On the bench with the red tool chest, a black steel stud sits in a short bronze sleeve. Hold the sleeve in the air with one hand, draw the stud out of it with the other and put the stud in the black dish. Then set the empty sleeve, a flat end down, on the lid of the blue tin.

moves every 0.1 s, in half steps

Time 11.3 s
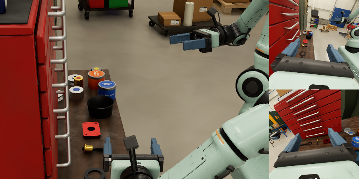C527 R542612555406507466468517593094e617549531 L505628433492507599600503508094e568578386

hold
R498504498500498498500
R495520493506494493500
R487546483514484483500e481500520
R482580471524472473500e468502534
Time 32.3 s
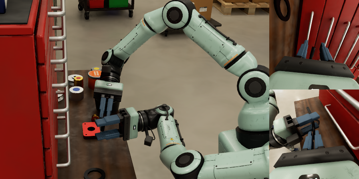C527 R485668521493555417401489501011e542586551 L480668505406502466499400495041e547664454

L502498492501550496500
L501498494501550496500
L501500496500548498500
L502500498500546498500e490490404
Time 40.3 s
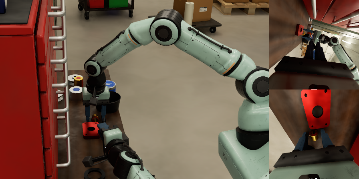C527 R474694562498600509402500482046e531591533 L483669511464509593490401506011e548657395

hold
hold
R500502500
hold
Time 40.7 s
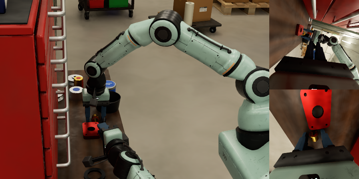C527 R474695562498600509402500482046e530592533 L483669511464509593490401506011e548657395

hold
hold
R500500500500500500460
R500500498500500500460
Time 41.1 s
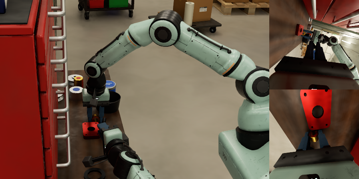C527 R474695562498600509402500482031e530592533 L483669511464509593490401506011e548657395

R500500498500500500469
hold
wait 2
R500494500
R500488500
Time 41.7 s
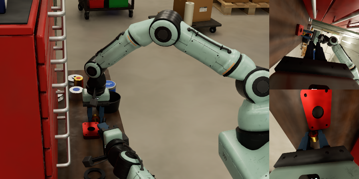C527 R474695562498600509402500482030e530592533 L483669511464509593490401506011e548657395

R500474500 L499496506498500502500
R500462500498502502500 L499494514497500503500
R500444502497504505500 L495490532494500509500
R501432504493506513500 L492486545489500512500
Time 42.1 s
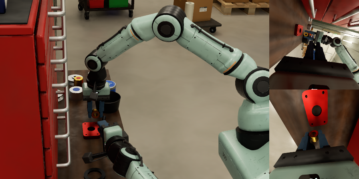C527 R474688562496600508401498483030e532588533 L483668514464510593493401508011e546655397

R503428507489512522500 L489480561486500515500
R504428509483516529500 L487476569484500519500
R505436513480518535500 L488476575481500520500
R505444515479520538500 L486474575481498520500
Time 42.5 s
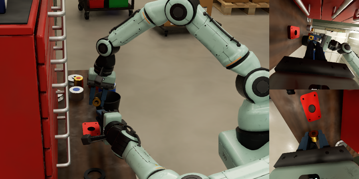C527 R475676563480598500402480493030e542577538 L481664526463516591504402518011e539644406

R503452513479518538500 L485474577481498520500
R503458513480518535500 L486474575481500520500
R504464511483516529500 L487476571484500519500
R504470509487512524500 L488476565484500519500
